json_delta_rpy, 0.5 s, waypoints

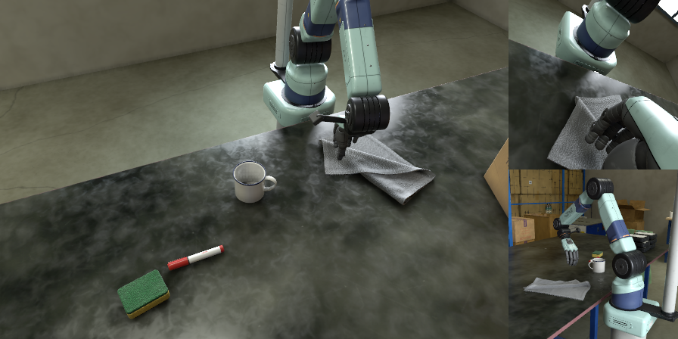R 410 -110 112, 0 0 -100, -90 44 0, 30, tips 15 24 125, 20 69 125, 4 69 125, -13 70 121, -28 72 109. Camera 1011 -604 803, -64 27 -72, 38 92 0

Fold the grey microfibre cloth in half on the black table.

{"arm": {"position": {"x": -5.2, "y": -13.1, "z": -0.8}, "rotation": {"roll": -0.2, "pitch": 0.1, "yaw": 2.5}, "grip": 0.32, "thumb": {"thumb_x": -0.1, "thumb_y": 0.1, "thumb_z": 0.0}, "index": {"index_x": 0.0, "index_y": 0.5, "index_z": 0.0}, "middle": {"middle_x": 0.0, "middle_y": 0.1, "middle_z": 0.8}, "ring": {"ring_x": -0.1, "ring_y": -0.3, "ring_z": 0.1}, "little": {"little_x": 0.1, "little_y": 0.1, "little_z": 0.0}}}
